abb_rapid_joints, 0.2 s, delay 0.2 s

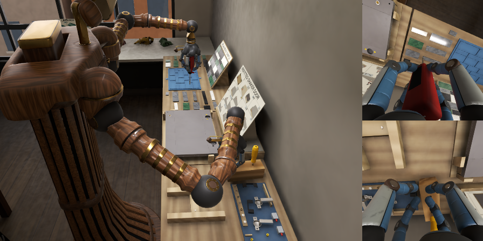R joints 46 66 -88 110 67 -99 29, 627 -164 126, 0 0 -100, 84 54 0, 33, tips 0 -30 176, 23 0 175, 0 23 175, -23 0 175. L joints 79 102 -99 89 102 -82 -26, 619 644 281, -2 -1 -100, -83 56 1, 35, tips 0 29 177, 30 -3 177, 2 -26 176, -26 -2 176. Torso joints 401. Base. Camera 181 -1121 1097, 17 80 -57, 98 -21 -1
T_ROB_R: MoveAbsJ [46.4,65.8,-88.2,110.3,67.3,-99.3,28.7], vmax, fine, tool0;
T_ROB_R: g_MoveTo 32.8;
T_ROB_R: Set_thumb [0.0,-29.6,176.3];
T_ROB_R: Set_index [22.9,0.1,175.4];
T_ROB_R: Set_middle [-0.1,22.8,175.4];
T_ROB_R: Set_ring [-22.9,0.4,175.1];
T_ROB_L: MoveAbsJ [78.6,101.8,-99.4,89.0,102.4,-81.6,-26.0], vmax, fine, tool0;
T_ROB_L: g_MoveTo 35.4;
T_ROB_L: Set_thumb [0.0,28.9,176.9];
T_ROB_L: Set_index [30.0,-2.9,176.9];
T_ROB_L: Set_middle [1.8,-26.1,176.4];
T_ROB_L: Set_ring [-25.5,-2.2,176.2];
Set_torso [401.4];
Set_base [0.0,0.0,0.0];

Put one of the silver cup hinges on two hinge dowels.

T_ROB_R: MoveAbsJ [54.0,66.8,-89.2,109.0,67.9,-97.8,21.1], vmax, fine, tool0;
T_ROB_R: g_MoveTo 41.4;
T_ROB_R: Set_thumb [0.0,-31.2,178.3];
T_ROB_R: Set_index [30.5,0.2,178.7];
T_ROB_R: Set_middle [-0.1,30.5,178.7];
T_ROB_R: Set_ring [-30.6,0.4,178.5];
T_ROB_L: MoveAbsJ [78.6,101.9,-99.4,89.0,102.5,-81.7,-26.0], vmax, fine, tool0;
T_ROB_L: g_MoveTo 20.6;
T_ROB_L: Set_thumb [-2.0,4.9,162.9];
T_ROB_L: Set_index [-4.1,-3.8,155.9];
T_ROB_L: Set_middle [3.7,8.9,152.4];
T_ROB_L: Set_ring [8.5,-3.2,154.2];
Set_base [0.1,0.0,0.0];
